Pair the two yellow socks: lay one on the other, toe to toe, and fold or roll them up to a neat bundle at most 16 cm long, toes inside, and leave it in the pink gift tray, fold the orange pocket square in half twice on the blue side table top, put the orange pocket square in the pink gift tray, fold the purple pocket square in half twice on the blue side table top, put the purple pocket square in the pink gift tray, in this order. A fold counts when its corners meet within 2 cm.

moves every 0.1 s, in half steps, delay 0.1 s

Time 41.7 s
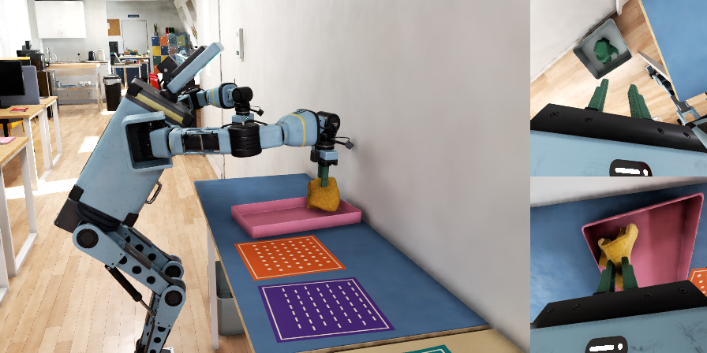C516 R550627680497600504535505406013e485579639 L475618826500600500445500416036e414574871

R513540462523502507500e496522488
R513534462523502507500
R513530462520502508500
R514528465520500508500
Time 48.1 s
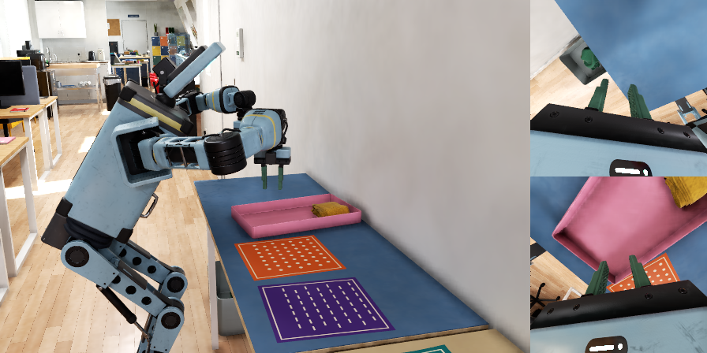C516 R507618643500600500599500486038e476574573 L480618783500600500446500416036e418573828

B497465500
B497464500
B497463501
B497462501
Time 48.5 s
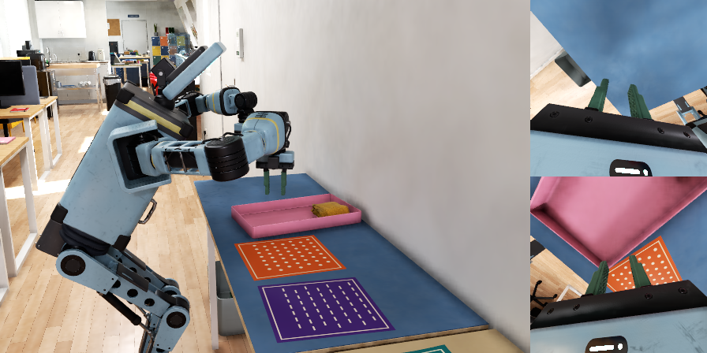C516 R509618629500600500599499486038e478574561 L481618769500600500446500416036e419573816

B497461501
B497461501
B496461501
B496460501
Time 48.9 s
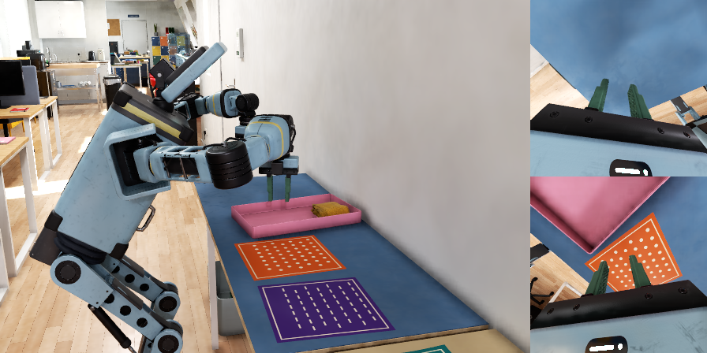C516 R511618611500600500599500486038e481574541 L484618751500600500446500416036e421573796

B496460501
B497459501
B497459500
B496459500
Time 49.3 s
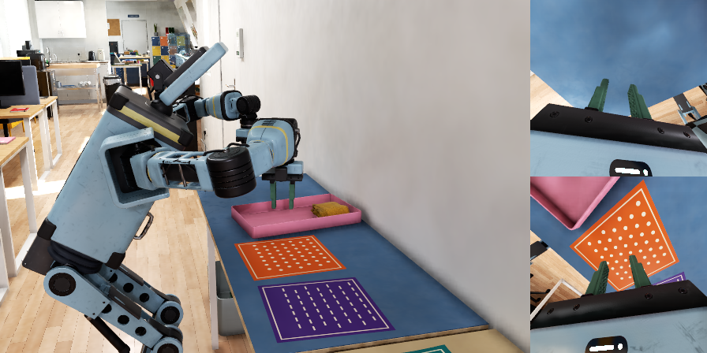C516 R514618594500600500599499487038e483574523 L486618733500600500446500416036e423573778

B496459501
B496459501
B496459501
B497459501
